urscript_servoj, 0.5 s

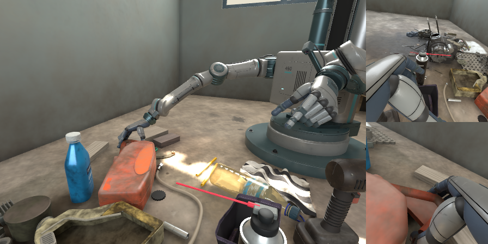R joints 88 14 44 37 -69 -17 63, 802 -163 40, 23 36 -91, 94 -33 10, 75, tips 15 6 122, 22 99 121, 4 94 123, -12 92 119, -28 92 103. L joints 144 108 50 142 19 90 -93, 490 324 295, 62 -35 -70, -51 -86 -2, 65, tips 15 10 122, 15 -103 119, 6 -37 87, -9 -32 79, -18 -32 71. Torso joints 18. Camera 841 661 426, -30 -90 -32, -95 31 2
servoj([1.5296, 0.2495, 0.7707, 0.6482, -1.2007, -0.2982, 1.1044]) # right
rq_move(50) # right
set_thumb([0.015, 0.006, 0.122]) # right
set_index([0.022, 0.099, 0.121]) # right
set_middle([0.004, 0.094, 0.123]) # right
set_ring([-0.012, 0.092, 0.119]) # right
set_little([-0.028, 0.092, 0.103]) # right
servoj([2.5197, 1.8783, 0.8689, 2.4828, 0.3242, 1.5674, -1.6259]) # left
rq_move(77) # left
set_thumb([0.015, 0.010, 0.122]) # left
set_index([0.015, -0.103, 0.119]) # left
set_middle([0.006, -0.037, 0.087]) # left
set_ring([-0.009, -0.032, 0.079]) # left
set_little([-0.018, -0.032, 0.071]) # left
set_torso([0.018])

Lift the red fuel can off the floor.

servoj([1.5255, 0.2507, 0.7832, 0.6436, -1.1896, -0.3124, 1.0904]) # right
rq_move(93) # right
set_thumb([0.017, 0.042, 0.117]) # right
set_index([0.020, 0.073, 0.123]) # right
set_middle([0.005, 0.075, 0.121]) # right
rq_move(76) # left
set_middle([0.006, -0.037, 0.088]) # left
set_ring([-0.009, -0.031, 0.079]) # left
